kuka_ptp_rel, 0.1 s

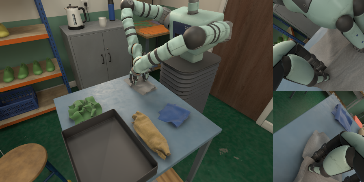R joints 117 35 -127 107 -17 6 110, 419 11 26, 0 0 -100, 0 100 0, 0, tips 12 31 105, 17 44 106, 5 44 106. L joints 105 40 -114 89 -40 29 111, 499 10 27, -1 0 -100, 0 100 0, 0, tips 13 -31 105, 18 -42 105, 2 -40 105. Torso joints 202. Base. Camera 912 711 576, -42 -68 -60, -85 53 -1

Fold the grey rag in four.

R: PTP_REL {A1 0.48, A2 0.11, A3 0.01, A4 0.17, A5 0.14, A6 0.25, A7 0.08}
R: GRIP(0.0)
L: PTP_REL {A1 0.46, A2 0.27, A3 -0.04, A4 0.35, A5 0.06, A6 0.17, A7 0.15}
